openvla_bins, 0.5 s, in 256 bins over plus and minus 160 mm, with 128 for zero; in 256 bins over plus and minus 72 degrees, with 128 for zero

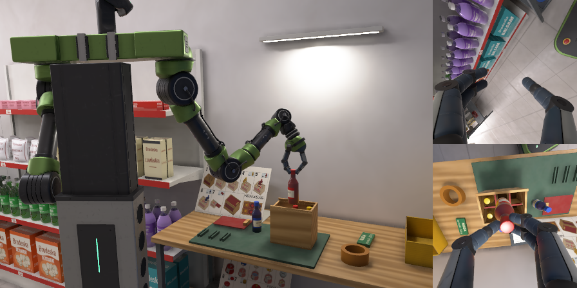R 338 116 1553, -2 98 18, -89 -11 45, 13, tips 0 -15 145, 12 15 146, -12 16 147. L -577 283 1565, -1 74 67, 6 67 -74, 59, tips 0 39 145, 12 -38 146, -12 -38 146. Base. Camera 1487, -3 -99 -16

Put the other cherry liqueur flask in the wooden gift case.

127 158 128 129 129 129 0 128 128 128 128 128 128 128 128 128 128 128 128 128 128 128 121 128 128 128 128 128 128 128 128 128 128 128 128
